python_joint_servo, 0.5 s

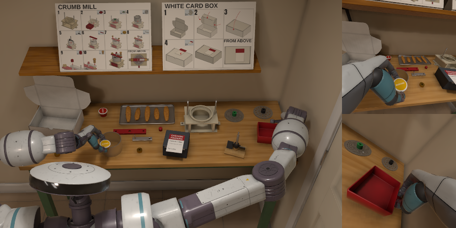R joints 2 100 18 55 110 -45 -16, 645 -975 878, -4 -9 -100, 94 -33 -1, 0, tips 22 45 153, 24 72 154, 9 54 83. L joints 127 43 -83 135 53 -69 113, 611 -68 975, 3 -57 -82, -100 -4 -1, 23, tips 20 -28 153, 22 -87 154, 9 -56 79. Torso joints 285. Base. Camera -604 -189 2303, 71 -11 -69, -15 -99 1
right.servo_j([0.037, 1.754, 0.317, 0.964, 1.925, -0.792, -0.277])
right.gripper.move(0.000)
right.move_thumb(0.022, 0.045, 0.153)
right.move_index(0.024, 0.072, 0.154)
right.move_middle(0.009, 0.054, 0.083)
left.servo_j([2.215, 0.752, -1.447, 2.359, 0.923, -1.211, 1.969])
left.gripper.move(0.023)
left.move_thumb(0.020, -0.028, 0.153)
left.move_index(0.022, -0.087, 0.154)
left.move_middle(0.009, -0.056, 0.079)
torso.move(0.285)
base.move(0.000, 0.000, 0.000)

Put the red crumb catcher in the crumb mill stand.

right.servo_j([0.219, 1.737, 0.246, 1.052, 1.744, -0.860, -0.112])
right.move_thumb(0.025, 0.075, 0.140)
right.move_index(0.030, 0.043, 0.141)
right.move_middle(0.009, 0.056, 0.078)
left.servo_j([2.215, 0.753, -1.447, 2.360, 0.924, -1.211, 1.970])
left.gripper.move(0.008)
left.move_thumb(0.021, -0.037, 0.152)
left.move_index(0.023, -0.077, 0.153)
